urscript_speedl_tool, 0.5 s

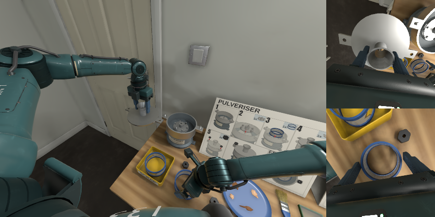R 96 523 197, -26 94 24, 70 1 72, 110. L -105 355 471, 1 100 0, 88 0 -47, 57. Base. Camera 563, 0 60 80, 100 0 0

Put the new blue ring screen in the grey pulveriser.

speedl(in_tool([0.001, 0.000, -0.001, 0.00, 0.00, 0.01]), a=5) # right
rq_move(122) # right
speedl(in_tool([0.000, 0.000, 0.000, 0.00, 0.00, 0.00]), a=5) # left
rq_move(145) # left
set_base([0.000, 0.000, 0.000])
